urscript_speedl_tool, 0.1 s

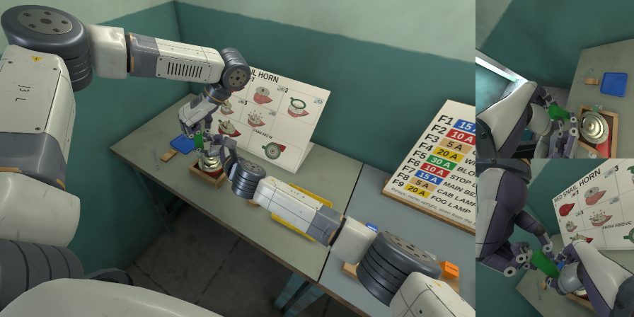R -113 480 487, -89 31 34, 36 0 93, 14, tips 15 26 124, 15 66 126, 7 45 63, -11 43 55, -22 42 51. L -118 438 489, 0 100 0, 98 0 19, 16, tips 15 -24 124, 15 -66 125, 6 -44 74, -10 -40 66, -21 -39 59. Base. Head 24 48. Camera 645, 0 74 67, 100 0 0

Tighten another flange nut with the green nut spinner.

speedl(in_tool([0.000, 0.000, 0.000, 0.00, 0.00, 0.00]), a=5) # right
rq_move(191) # right
set_thumb([0.000, -0.037, 0.000]) # right
set_index([0.001, 0.040, 0.001]) # right
set_middle([0.000, -0.002, 0.043]) # right
set_ring([0.002, -0.023, 0.042]) # right
set_little([-0.004, -0.019, 0.030]) # right
speedl(in_tool([0.000, 0.000, 0.000, 0.00, 0.00, 0.00]), a=5) # left
rq_move(228) # left
set_thumb([0.000, -0.017, 0.000]) # left
set_index([0.000, 0.000, 0.000]) # left
set_middle([0.000, 0.000, 0.000]) # left
set_ring([0.000, 0.000, 0.000]) # left
set_little([0.000, 0.000, 0.000]) # left
set_base([0.000, 0.000, 0.00])
set_head([0.00, 0.00])
